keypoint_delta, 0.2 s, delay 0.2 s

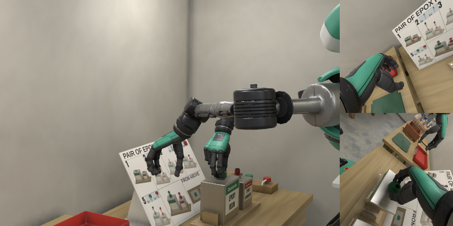R 180 495 1790, 2 100 1, -46 1 -89, 35, tips 16 21 124, 24 71 125, 6 72 125, -9 40 59, -21 40 54. L -4 428 1556, 1 100 0, 89 -1 -45, 48, tips 15 -16 124, 21 -78 125, 4 -79 125, -12 -79 122, -27 -81 109. Base. Camera 674, 0 16 99, 100 -1 0

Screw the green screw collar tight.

R501500501510501463485500533t501521495i499489497m500488496r499501498l500501498 L500500501495500501503500497t500500500i500500500m500500500r500501500l500500500 B500500500
